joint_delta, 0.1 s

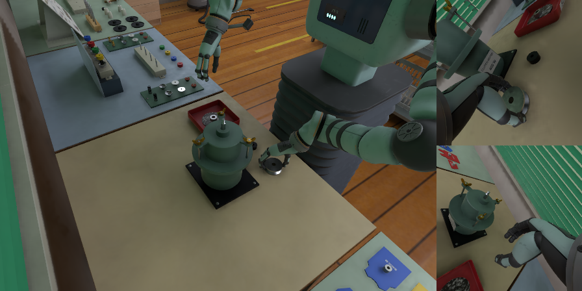R joints 68 74 -73 134 69 -70 82, 401 -167 265, 0 0 -100, 91 40 0, 37, tips 13 15 105, 20 64 105, 5 65 105. L joints 62 37 -114 115 19 -71 122, 302 66 19, 0 0 -100, -86 51 0, 54, tips 13 -6 104, 20 -73 105, 5 -73 105. Torso joints 357. Base. Camera 761 421 686, -38 -57 -73, -84 54 2

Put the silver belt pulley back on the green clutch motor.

R500500500500500500500501t500500500i500499500m500499500 L500500500500500500500482t501479499i500509500m500507499
